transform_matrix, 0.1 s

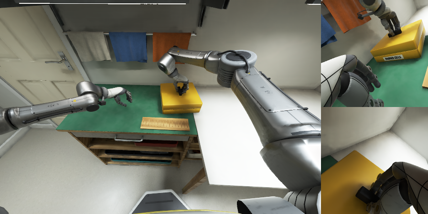R 740 -178 107, 2 0 -100, 2 -100 0, 12, tips 16 37 134, 25 65 135, 6 66 135, -11 66 131. L 653 176 91, 12 -27 -96, -69 67 -28, 24, tips 15 -31 135, 25 -70 136, 6 -71 135, -11 -71 132. Base. Head -4 45. Camera 138 -4 565, 70 -5 -72, -6 -100 0
right matrix: 1.000 0.021 0.015 0.740 0.021 -1.000 -0.001 -0.178 0.015 0.001 -1.000 0.107; gripper: 0.012; thumb: 0.016 0.037 0.134; index: 0.025 0.065 0.135; middle: 0.006 0.066 0.135; ring: -0.011 0.066 0.131
left matrix: -0.714 -0.689 0.124 0.653 -0.693 0.670 -0.267 0.176 0.100 -0.276 -0.956 0.091; gripper: 0.024; thumb: 0.015 -0.031 0.135; index: 0.025 -0.070 0.136; middle: 0.006 -0.071 0.135; ring: -0.011 -0.071 0.132
base: 0.000 0.000 0.000
head: -0.064 0.792

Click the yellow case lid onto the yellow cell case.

right matrix: 1.000 0.021 0.016 0.739 0.021 -1.000 0.000 -0.178 0.016 0.001 -1.000 0.109; gripper: 0.000; thumb: 0.019 0.068 0.120; index: 0.022 0.049 0.129; middle: 0.006 0.057 0.131; ring: -0.011 0.062 0.130
left matrix: -0.714 -0.689 0.124 0.653 -0.693 0.670 -0.265 0.176 0.099 -0.276 -0.956 0.091; thumb: 0.015 -0.030 0.135; middle: 0.006 -0.071 0.136
